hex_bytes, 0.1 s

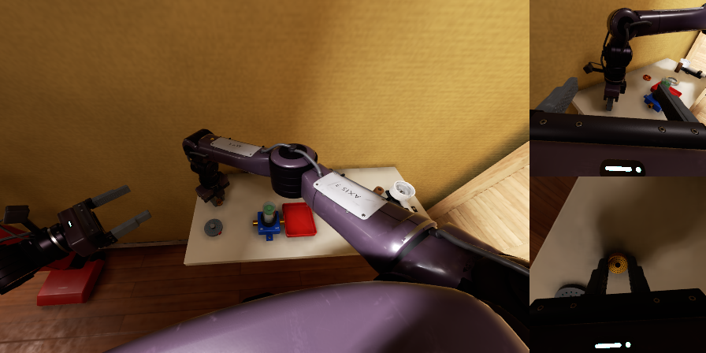R -184 621 377, 0 100 -1, 67 0 74, 27. L -318 380 226, 65 17 74, 76 -8 -65, 110. Base. Camera 641, 0 78 63, 100 0 0

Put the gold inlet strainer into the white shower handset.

7FC80F7997FE82381EFED7FE7FD7FC800800800000800800800
